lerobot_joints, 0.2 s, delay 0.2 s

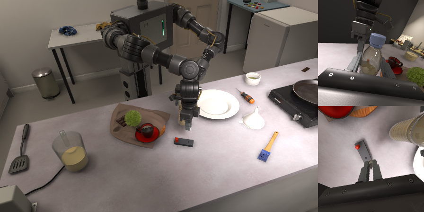R joints 103 23 -124 61 -70 24 107, 654 -317 92, 0 1 -100, -37 93 0, 11. L joints 75 -2 -114 84 25 -27 -101, 563 -246 137, 50 -86 -9, -87 -50 1, 52. Torso joints 779. Base. Camera 1098 -904 796, -57 53 -62, 71 70 -6
{"right_j1.pos": 103.1, "right_j2.pos": 22.7, "right_j3.pos": -123.9, "right_j4.pos": 60.7, "right_j5.pos": -69.9, "right_j6.pos": 24.5, "right_j7.pos": 107.3, "right_grip.pos": 10, "left_j1.pos": 75.5, "left_j2.pos": -1.7, "left_j3.pos": -114.1, "left_j4.pos": 84.3, "left_j5.pos": 25.4, "left_j6.pos": -26.7, "left_j7.pos": -100.8, "left_grip.pos": 47, "t1.pos": 779.4, "forward.pos": 0.0, "left.pos": 0.0, "turn_left.pos": 0.0}

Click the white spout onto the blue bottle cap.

{"right_j1.pos": 114.6, "right_j2.pos": 23.2, "right_j3.pos": -125.3, "right_j4.pos": 68.9, "right_j5.pos": -74.5, "right_j6.pos": 30.0, "right_j7.pos": 111.4, "right_grip.pos": 0, "left_j1.pos": 75.4, "left_j2.pos": -1.8, "left_j3.pos": -114.2, "left_j4.pos": 84.2, "left_j5.pos": 25.3, "left_j6.pos": -26.7, "left_j7.pos": -100.8, "left_grip.pos": 46, "t1.pos": 779.7, "forward.pos": 0.0, "left.pos": 0.0, "turn_left.pos": 0.0}
